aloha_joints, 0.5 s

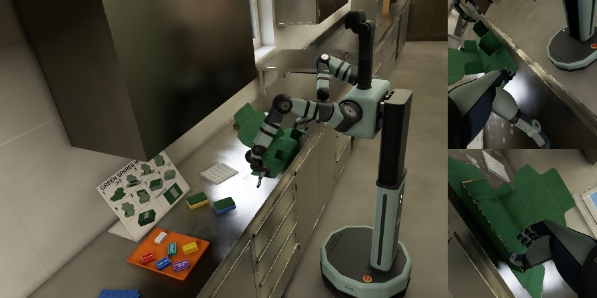R joints 115 5 65 133 69 39 18, 398 7 1005, 12 4 -99, 93 33 13, 31, tips 13 18 104, 18 61 105, 3 62 105, -10 62 102. L joints 126 34 -34 91 -40 -39 -106, 388 443 934, -3 19 -98, -14 97 19, 81, tips 13 31 89, 18 -110 89, 3 -111 91, -11 -111 88. Torso joints 810. Base. Camera -450 1673 1975, 57 -66 -48, -80 -59 -14
[2.202, 0.598, -0.591, 1.585, -0.693, -0.687, -1.854, 1.00, 0.013, 0.031, 0.089, 0.018, -0.110, 0.089, 0.003, -0.111, 0.091, -0.011, -0.111, 0.088, 2.016, 0.088, 1.128, 2.318, 1.203, 0.677, 0.309, 0.39, 0.013, 0.018, 0.104, 0.018, 0.061, 0.105, 0.003, 0.062, 0.105, -0.010, 0.062, 0.102, 0.810, 0.000, 0.000, 0.000]

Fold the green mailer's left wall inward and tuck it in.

[2.203, 0.595, -0.590, 1.587, -0.692, -0.686, -1.852, 1.00, 0.013, 0.031, 0.089, 0.018, -0.110, 0.089, 0.003, -0.111, 0.090, -0.010, -0.110, 0.088, 2.058, 0.004, 1.104, 2.311, 1.231, 0.649, 0.451, 0.39, 0.013, 0.018, 0.104, 0.018, 0.061, 0.105, 0.003, 0.062, 0.105, -0.010, 0.062, 0.102, 0.810, 0.000, 0.000, 0.000]
